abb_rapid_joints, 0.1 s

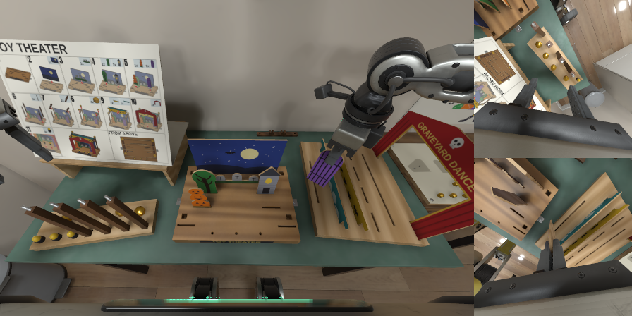R joints 101 59 -104 122 -88 84 11, 368 -224 202, 0 0 -100, 78 -62 0, 3. L joints 122 93 -104 128 -80 105 -99, 290 374 283, 0 0 -100, -71 71 0, 60. Torso joints 422. Base. Head 0 52. Camera 115 0 527, 61 0 -79, 0 -100 0
T_ROB_R: MoveAbsJ [101.2,59.0,-103.9,122.3,-87.5,83.5,10.7], vmax, fine, tool0;
T_ROB_R: g_MoveTo 3.2;
T_ROB_L: MoveAbsJ [122.4,93.3,-104.3,127.6,-80.2,105.4,-99.0], vmax, fine, tool0;
T_ROB_L: g_MoveTo 59.8;
Set_torso [421.6];
Set_base [0.0,0.0,0.0];
Set_head [0.1,52.1];

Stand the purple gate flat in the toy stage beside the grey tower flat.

T_ROB_R: MoveAbsJ [99.7,51.5,-103.4,126.0,-88.4,81.5,6.4], vmax, fine, tool0;
T_ROB_R: g_MoveTo 0.2;
T_ROB_L: MoveAbsJ [122.4,93.4,-104.4,127.7,-80.2,105.4,-99.1], vmax, fine, tool0;
Set_head [0.0,52.0];
